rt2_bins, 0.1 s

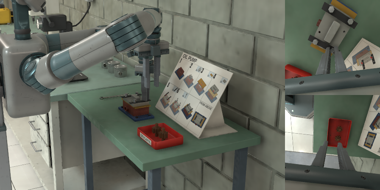R 481 -302 243, 0 0 -100, 100 0 0, 30. L 580 -30 91, 0 0 -100, 77 64 0, 12. Camera -249 -1834 756, 39 87 -31, 91 -41 0

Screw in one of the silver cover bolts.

0 128 128 128 128 128 128 196 128 128 128 128 128 128 255
